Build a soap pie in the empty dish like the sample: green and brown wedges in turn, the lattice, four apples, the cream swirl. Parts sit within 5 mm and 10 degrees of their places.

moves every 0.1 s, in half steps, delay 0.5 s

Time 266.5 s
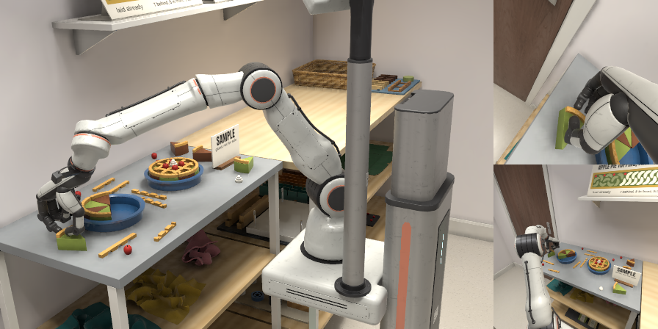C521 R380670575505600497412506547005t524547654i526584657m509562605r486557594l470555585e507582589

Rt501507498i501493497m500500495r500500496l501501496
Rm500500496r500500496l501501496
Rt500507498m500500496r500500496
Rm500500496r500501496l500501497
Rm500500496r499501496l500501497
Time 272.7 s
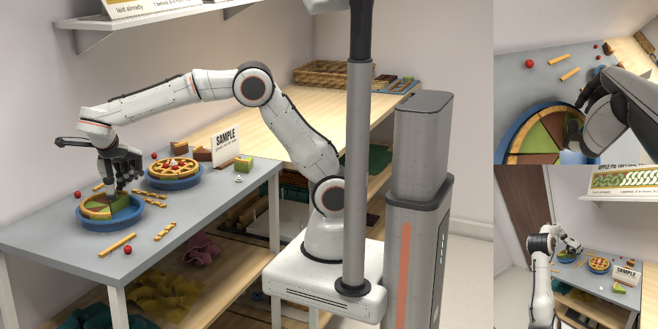C521 R403668631503600498509502600015t525539654i525590657m509561605r486557593l469556583e504583600

R524456543500486503500t500504499
R536466569499478504500
R546478588499472504500
R553486596498468506500
R553486599498468506500
R554486600499468507500
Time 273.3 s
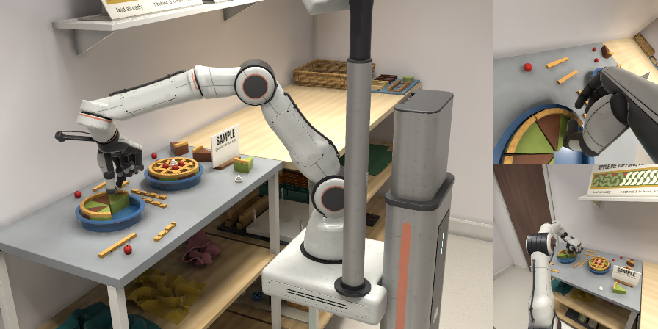C521 R403663633503600498506502600014t525541655i525590657m509561605r486557594l469555584e507581601

R554486600499468507500
R555486603496466507500
R553486602496466507500
R553492602499468507500
R553498602499468507500
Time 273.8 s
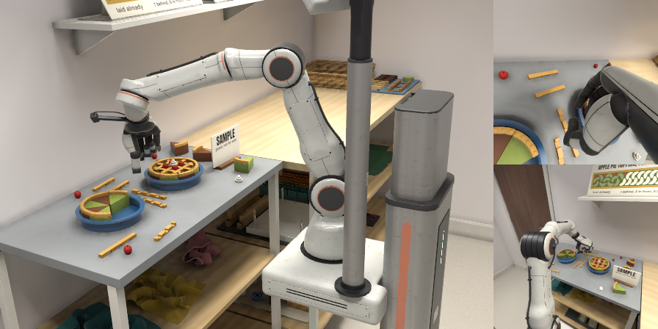C521 R415658656500600496480504598011t525544654i525590657m509561605r486557594l469555584e526572607

R550506596498470506500
R545508593498472506500
R545512590498472506500
R546514591496472505500
R548514592496472505500
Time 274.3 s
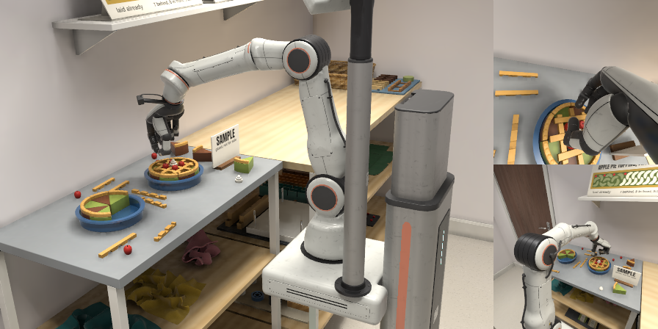C521 R429655683497600492450505586011t525544654i525590657m509561605r486557594l469555584e539569610

R547514594496470505500
R545512590496472505500
R538512576497476503500
R531508557499482502500
R522506539499488502500
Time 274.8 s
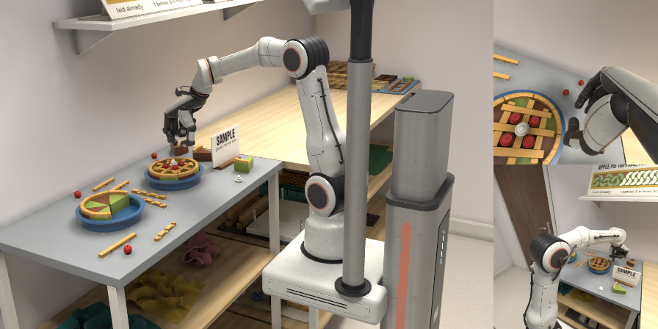C521 R441658708496599488427506568011t525544654i525590657m509561605r486557594l469555584e537571620

R513502522499492502500
R506500508
hold
hold
hold
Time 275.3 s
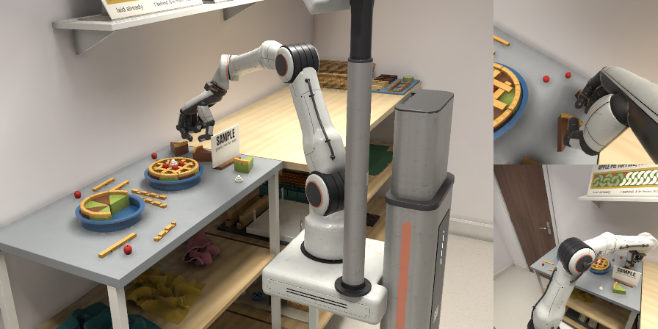C521 R452662729498599484412506548011t525544654i525590657m509561605r486557594l469555584e534579639

hold
hold
R499498494
hold
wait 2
R498504493
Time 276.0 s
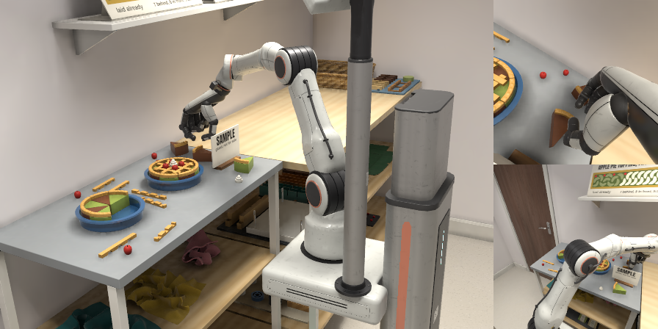C521 R454662732498599483411506545011t525544654i525590657m509561605r486557594l469555584e533581642

R492512488
R490520487
R493522489
R498522493
R501518496500500500500
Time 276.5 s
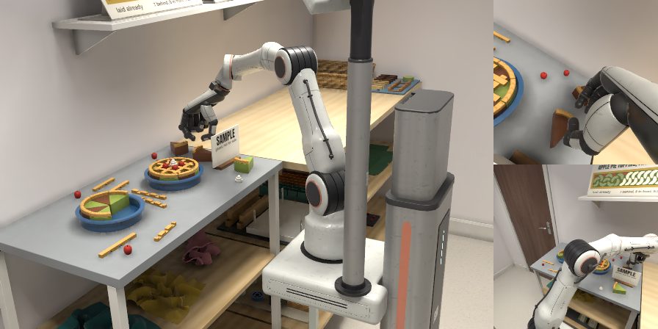C521 R453662732498599483411506545011t525544654i525590657m509561605r486557594l469555584e533580642

R501514496
R501510498
hold
hold
hold
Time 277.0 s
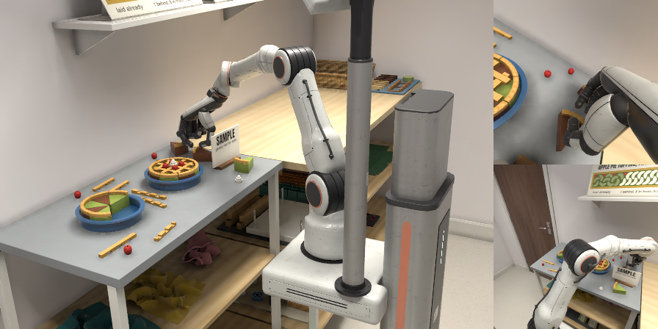C521 R451668730498599483411506545011t525544654i525590657m509561605r486557594l469555584e532580642

Rt500503500i501494499
hold
Rt500503500i501495500
Rt499503500i500495500
Rt500498500i500495500
Ri500495500
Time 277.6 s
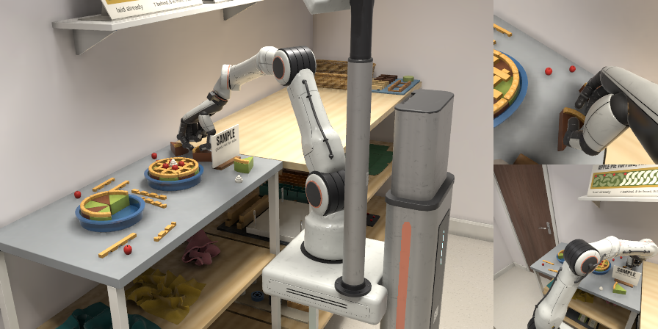C521 R451670730498599483411506545010t525544654i525590657m509561605r486557594l469555584e532581642

Rt500501499i500499499l501500500
Rt500506498i500497497m500500497r500501497l501501497
Rt500509497i501495496m500500495r500500496l501501496
Rt501507498i501494497r500500496
Rt501507498i501493497m500500495r500500496l501501496
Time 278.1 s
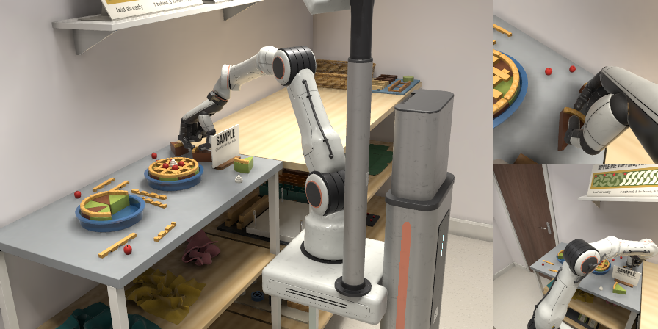C521 R451670730498599483411506545004t524546655i526581657m509562605r486557594l469555584e532581642

Rm500500496r500500496
Rm500500496r500501496l501501497
Rm500500496r500501496l500501497
Rm500500496r500501496l500501497
R501492498m500500496r500501496l500501497
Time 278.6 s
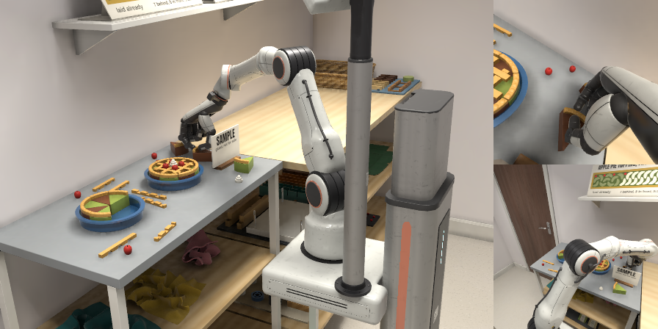C521 R451670730498599483411506545002t524548654i526581656m509562600r486557589l470556580e532581642

R501480498m500501496r500501497l500501497
R499464492500504500500
R495452481500510500500m500502498r499502498
R490452465500518500500
R485460449501526498500
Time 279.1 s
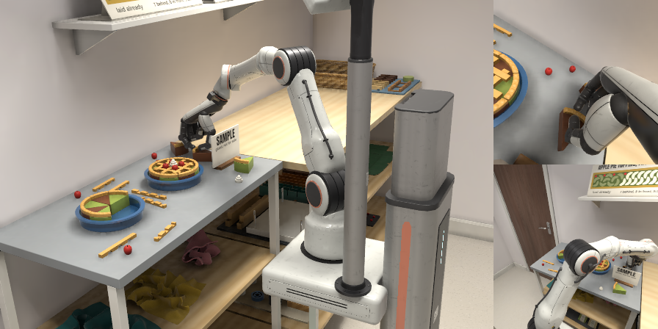C521 R451670730498599483411506545002t525548654i526580656m509562593r486558583l470558575e532581642

R481468435501532498500
R480468431501536498500
R481468429501536498500
R481468429500536500500
R479470428498536499500
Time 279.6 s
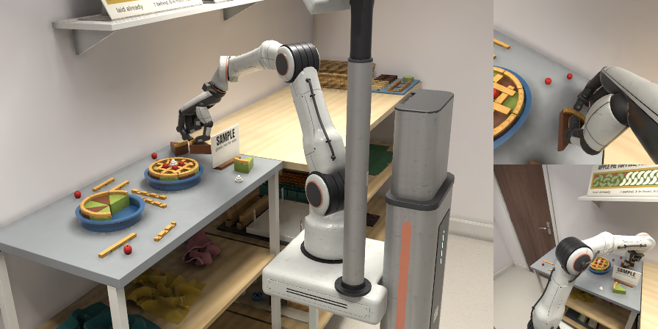C521 R450661724496598483416506554003t525548654i526581656m509564589r486560580l469559572e534577636

R478470430500534497500
R478470430500534497500
R479472428500536497500
R481478429500536497500
R480488431498536499500
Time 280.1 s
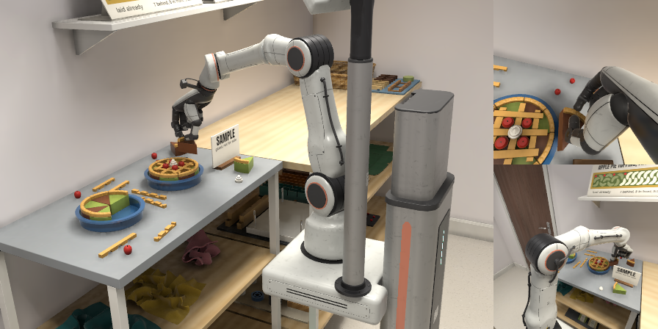C521 R444653706490598486439505579003t525548654i526580656m509564589r486560580l469559572e541570617

R480496431498536499500
R480498431500536497500
R480502431500536497500
R478506430497536497500
R478510430497536497500
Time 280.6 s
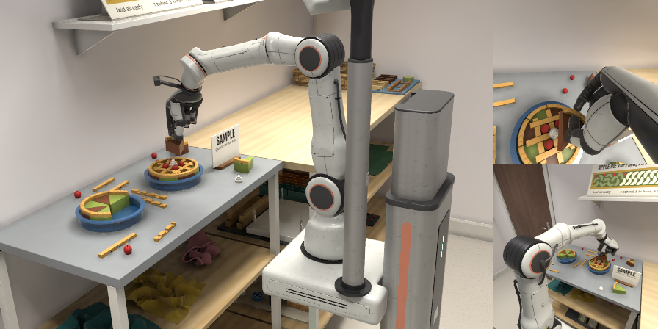C521 R437646687486598490469505595003t525548654i526580656m509564589r486560580l469559572e546568607

R478512430497536497500
R478512430497536497500
R480512431497536497500
R478512430497536497500
R478512430497536497500
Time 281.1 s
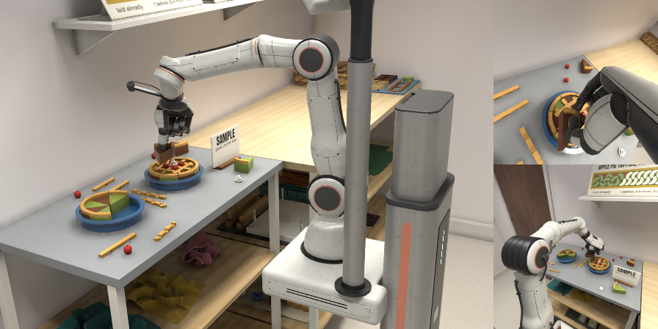C521 R431646669482598496504505600003t525548654i526580656m509564589r486560580l469559572e544568605

R478512430497536497500
R478512430497536497500
R478512430498536499500
R480512434498534499500
R483514439496532499500
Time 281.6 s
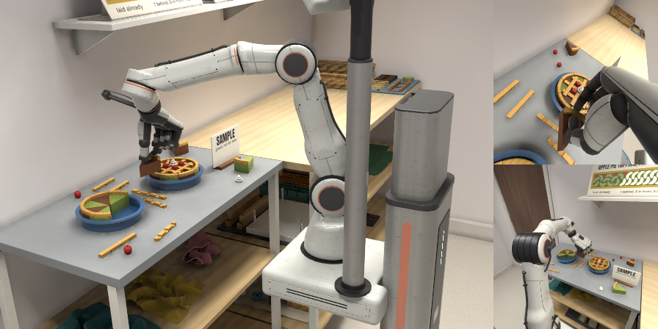C521 R425649650482598502538505592003t525548654i526580656m509564589r486560580l469559572e532570604

R485516449496526499500
R489514460496520499500
R493512474498514499500
R497508485498508499500
hold
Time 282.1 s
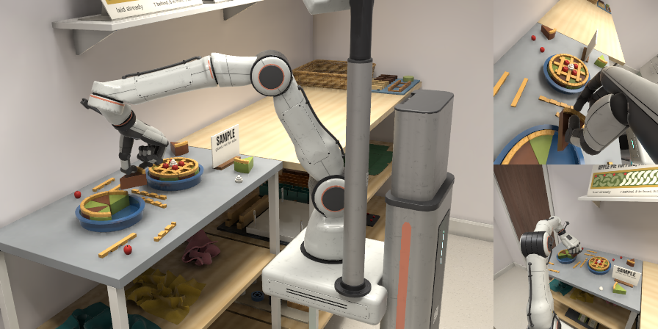C521 R419652632483598508566505575003t525548654i526580656m509564589r486560580l469559572e515576600

hold
hold
hold
R503498500499500502500
R503498503
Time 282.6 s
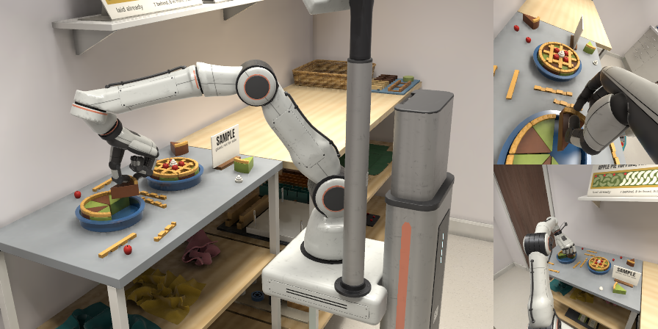C521 R416655624485598510577505564003t525548654i526580656m509564589r486560580l469559572e506582598

hold
hold
hold
R503502503500498497500
R502508504499498494500
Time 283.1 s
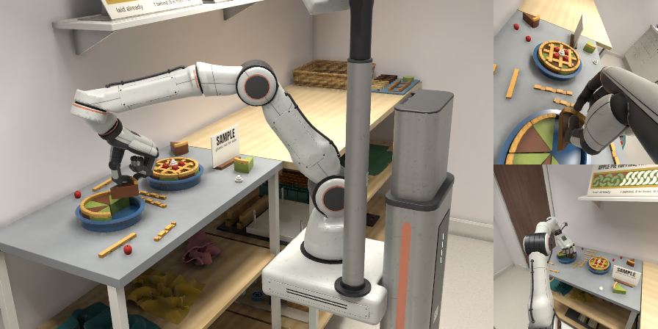C521 R416656624485598509577506564003t525548654i526580656m509564589r486560580l469559572e506582598

R499520502499500494500
R497530500
R497534500
R499530502
R500526503
R502522504
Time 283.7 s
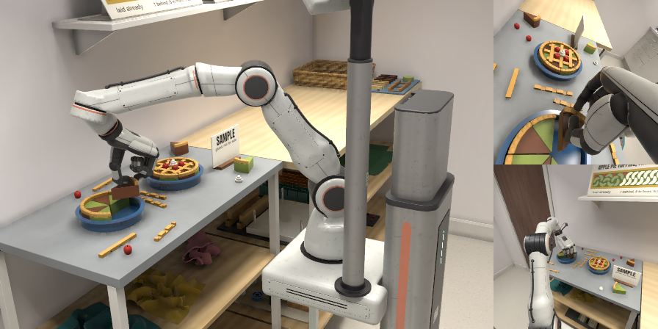C521 R416657624487599508576504565003t525548654i526580656m509564589r486560580l469559572e505582598

R502514504
R502508504
hold
hold
R502498501
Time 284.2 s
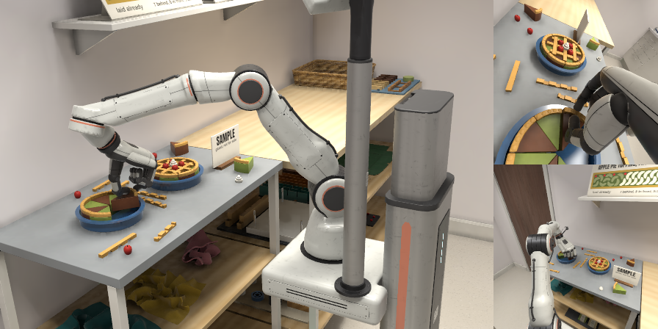C521 R415665624489599509576503564003t525548654i526580656m509564589r486560580l469559572e502585598

hold
Rt501506498i501495498
Rt500502499i500498499
Rt500499500i500501500
Rt500498500
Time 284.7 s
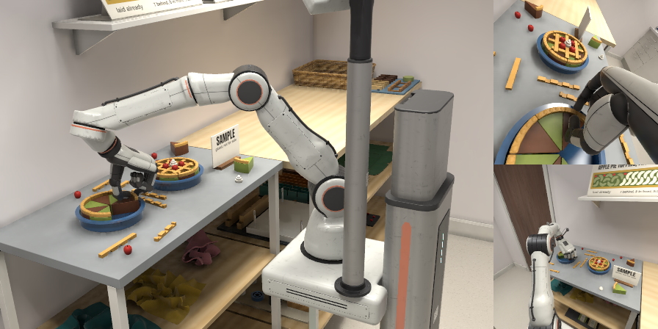C521 R415668625488599508576503564003t525548654i526581656m509564589r486560580l469559572e502585598

Rt500498500i500502500
Rt500497500i500502500
Rt500495500i499507499m500499502r500499502l500499502
Rt500497500m500499508r501496504
Rt500499500i499504500m500497511r500498508l501497507
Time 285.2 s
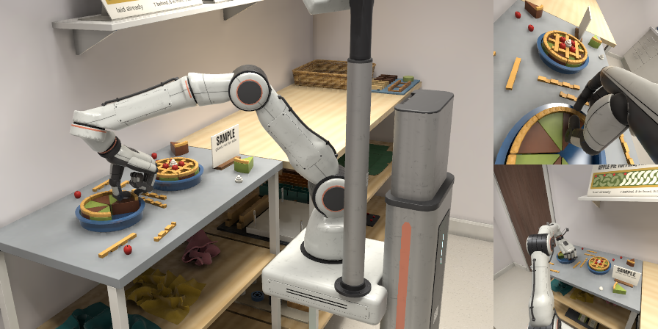C521 R415668625488599508576503565004t524548654i526582657m509564589r486560580l469559572e502585598

Rt500501500m500499510r500499506l501499504
Rm500500507r500500504l501498507
Rm500500503r500500503l501499506
Rm500500503r500500503l501498504
Rr500500503l500500502
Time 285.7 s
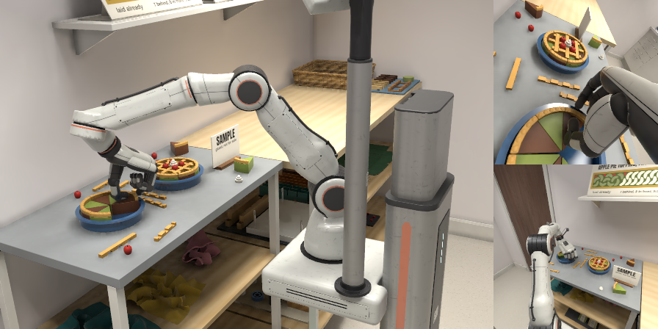C521 R415668625488599508576504565012t524543654i525589656m509563595r486557583l469558574e502585598

Rr500500503l500500501
R504496501r500500503
R504482501
R505468504
R520462517500498500500
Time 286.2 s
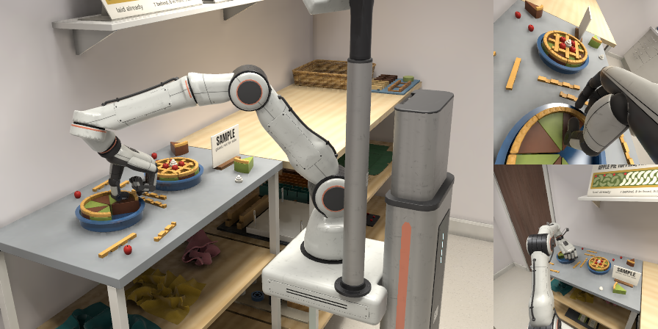C521 R415668625488599508576504565011t524544654i525590657m509561605r486557591l470555584e502585598

R539464535500496497500
R560476553498494496500
R574492567499494494500
R583500575499494494500
R586500577499492494500
R585500576499492494500
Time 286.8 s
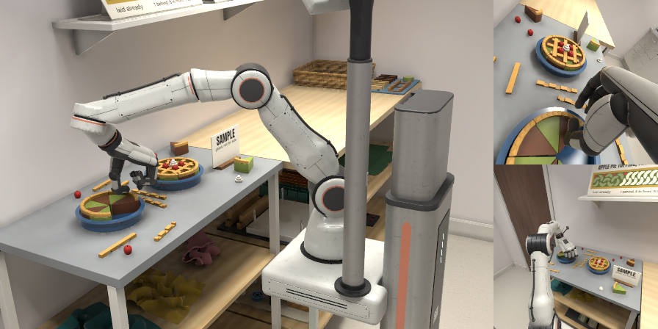C521 R416663626488599508576503565011t524544654i525590657m509561605r486557594l469555584e504583599

R586500577501494493500
R586500575501494493500
R585500576501494493500
R585500576501494493500
R585500576501492493500
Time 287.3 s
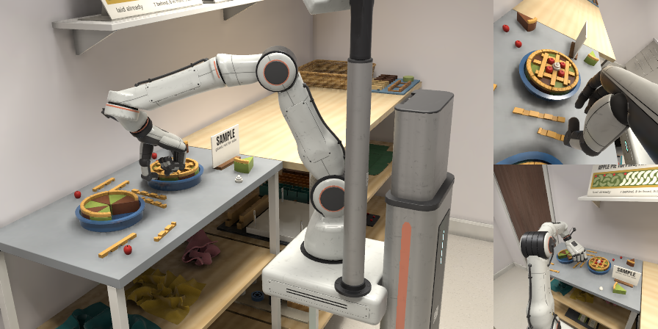C521 R436660644491599506571502570011t524544654i525590657m509561605r486557594l469555584e521574604

R585500576502492494500
R585500576504494493500
R583500575504494493500
R579500571502494494500
R568500562502496494500
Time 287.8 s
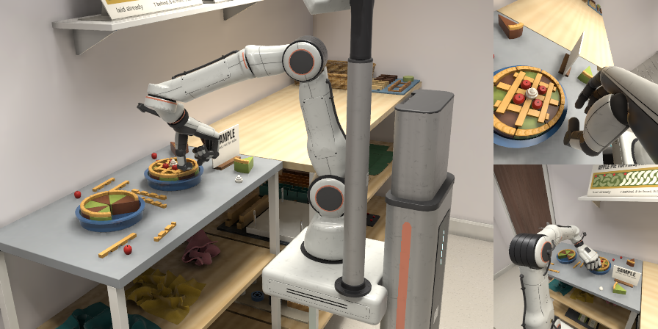C521 R459661665496600504566500575011t524544654i525590657m509561605r486557594l469555584e538569605

R557500550502496494500
R542500537
R528500526503498497500
R513500513
R505500504
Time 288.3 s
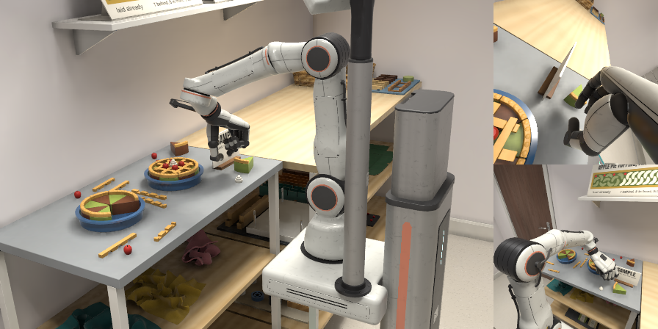C521 R481661685500600504560497580011t524544654i525590657m509561605r486557594l469555584e550567603

hold
hold
hold
hold
hold
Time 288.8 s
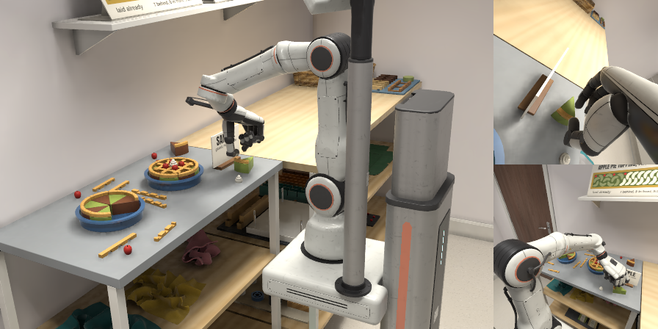C521 R492662694503600504558495581011t524544654i525590657m509561605r486557594l469555584e553567602

R498500499
hold
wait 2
R502508504
R502518507
R501524508
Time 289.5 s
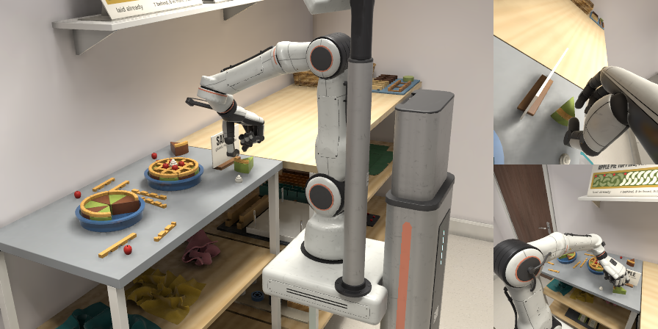C521 R492662694503600504558494581011t524544654i525590657m509561605r486557594l469555584e553567602

R502526507502498501500
R502524504
R502520501
R501516498
R501512498
hold
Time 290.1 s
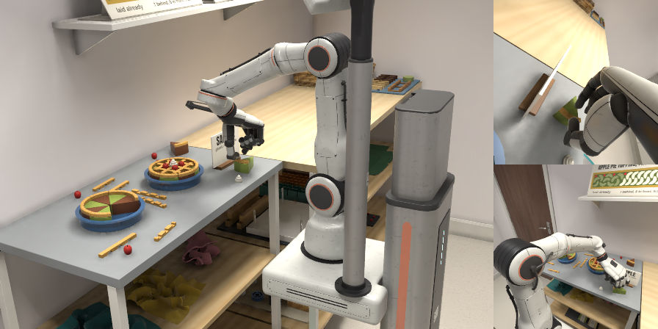C521 R491665695503600504558494581011t524544654i525590657m509561605r486557594l469555584e551567603

hold
Rt500502501i500498501
Rt500505501i500496501
hold
Rt500504499i501495500
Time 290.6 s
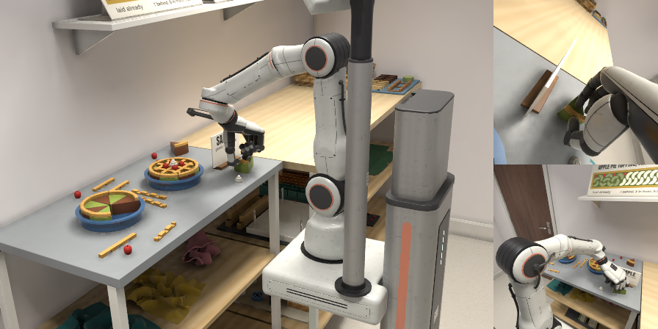C521 R491670696503600505557494582010t524544654i525589656m509561605r486557594l469555584e550568604

Rt500498499i501495500
Ri500495500
Ri500496501
Rt500502500i500499500
Rt501505499i501498499m500500497r500501497l501501497
Rt501508497i501496497m500499495r500500496l501501496
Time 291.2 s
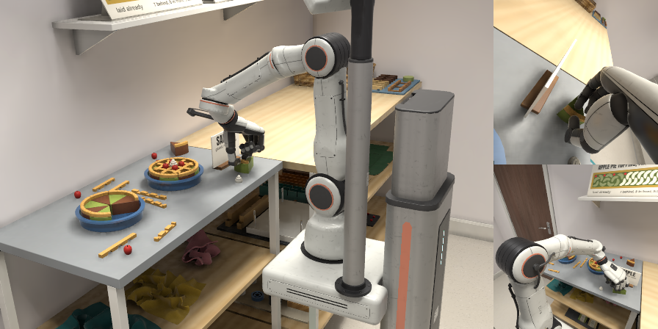C521 R491670696503600505557494582004t524548655i525586656m509561605r486557594l469555584e550568604

Rm500500495r500500496
Rt500507498i500494498m500500495r500500496l501501496
Rm500500495r500500496
Rm500500496r500501496l501501497
Ri501495498m500500496r499501496l500501497
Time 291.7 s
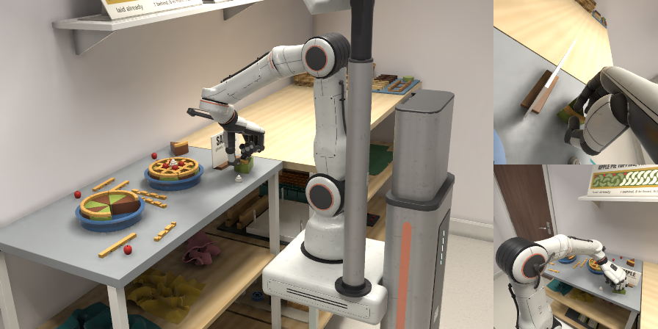C521 R492670696503600505557494582003t524547654i526581656m509562604r486557593l470556584e550568604

R500500500m500500496r499501496l500501497
R500488500
R500476497m500501497r500501497l500501497
R493462489500494500500t501507497i501493497
R485458480501486498500m500502498r500502498l500501498
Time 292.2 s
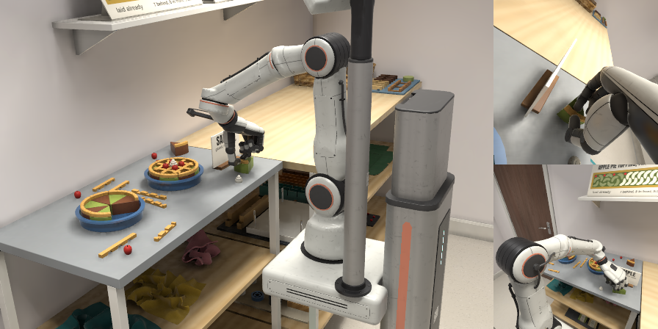C521 R491671695503600505557494582001t524549654i526581655m509561596r486557586l470557577e550568604

R474464468501476498500
R465476458500468500500
R460482451499464502500r499502499
R459482450499462502500
R459482450499462502500
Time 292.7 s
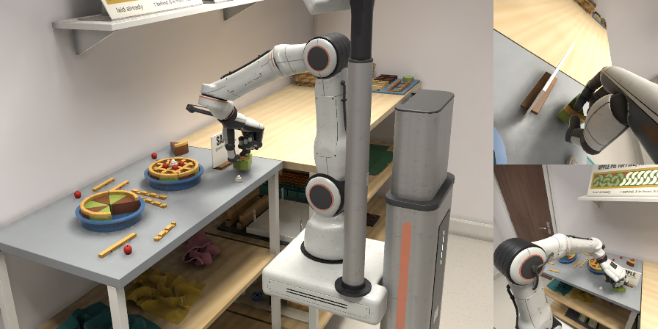C521 R491666695503600505556494583001t524549654i526581656m509562590r486559581l469559573e552567603

R457482448499462502500
R457482448499462502500
R459484450499464502500
R459484450499464502500
R459482450496462502500
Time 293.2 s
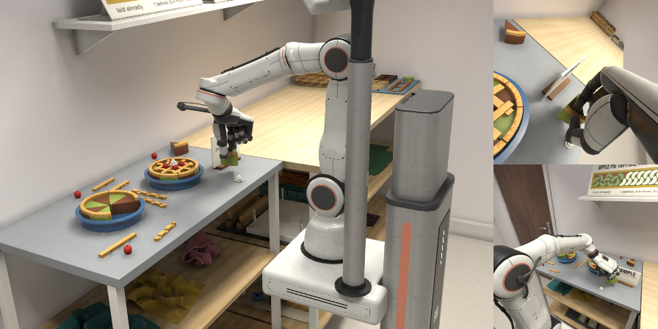C521 R481659683502600507530493595002t524549654i526581656m509564589r485561580l469560572e561568597

R459482450496462502500
R459484450497462503500
R459490450499462502500
R459494450499464502500
R456498450497462503500
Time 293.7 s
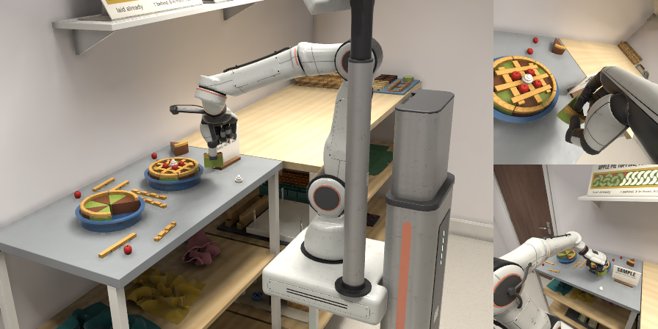C521 R469655669500600508495492600002t524549654i526581656m509564589r485561579l469560572e569569595

R459498450497462503500
R459498450497462503500
R459500450497462503500
R457500451497462503500
R457498451497464503500
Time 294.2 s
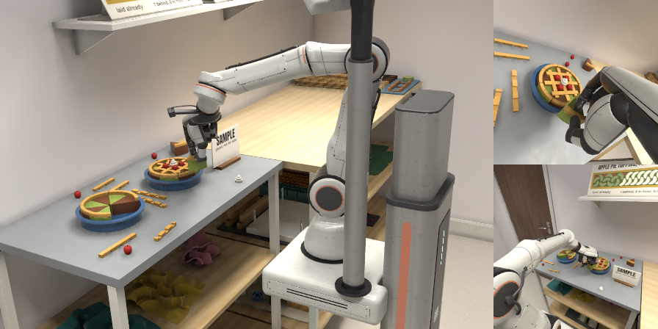C521 R458652656499600507461493592002t524549654i526581656m509564589r485561579l469560572e573570595

R456498450496464502500
R457498448497462500500
R457498451497462503500
R457500451497462503500
R457498451497462503500
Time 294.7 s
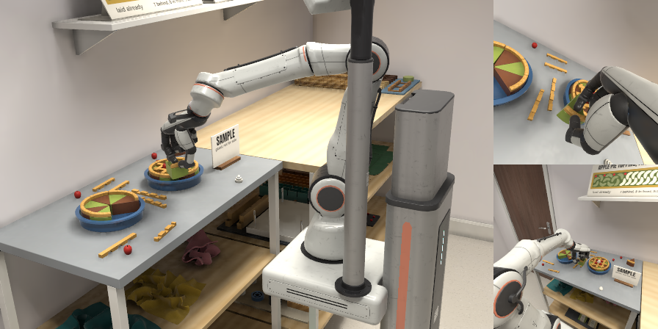C521 R446652642496600506431493572002t524549654i526581656m509564589r485561579l469560572e573569597

R457498451497464503500
R457498451497464503500
R460500454496466502500
R465506461496470502500
R473512470496476502500
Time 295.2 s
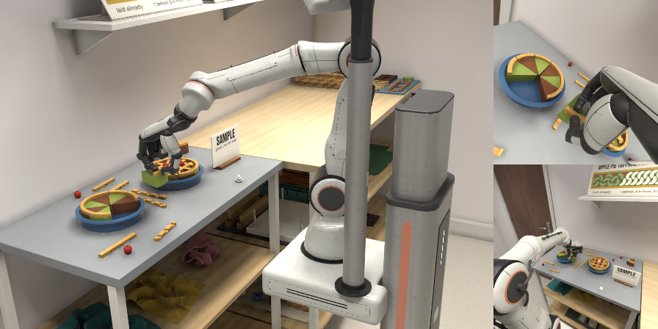C521 R434652628496600504411494544002t524549654i526581656m509564589r485561579l469560572e568568598

R480512478497482503500
R487510484497488503500
Rt502508497
R500500500
hold
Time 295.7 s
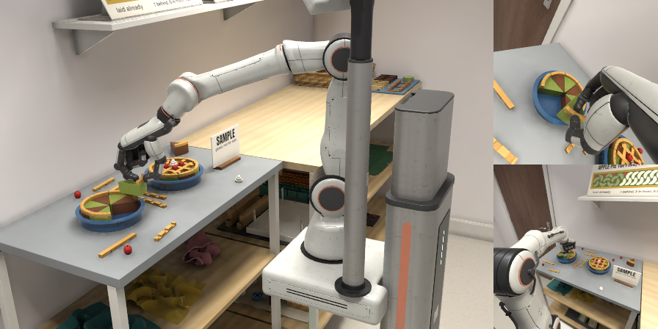C521 R423652615495600502401495513002t524549654i526581656m509564589r485561579l469560572e559567600

hold
R501500498499504502500
R503504497500508503500
R501512496503510503500
R500518497503512503500
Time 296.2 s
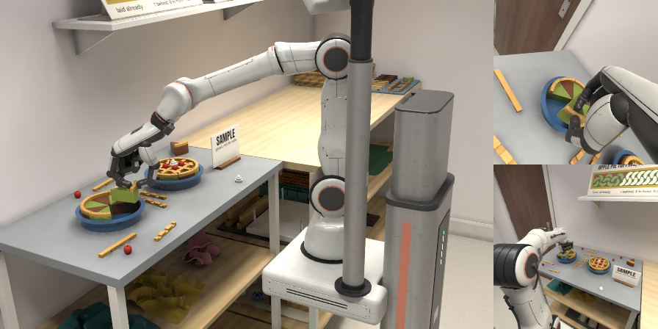C521 R419655611494600501400494504002t524549654i526581656m509564589r485561579l469560572e555567600

R497528500
R497538503
R498538506
R501532506
R503522505
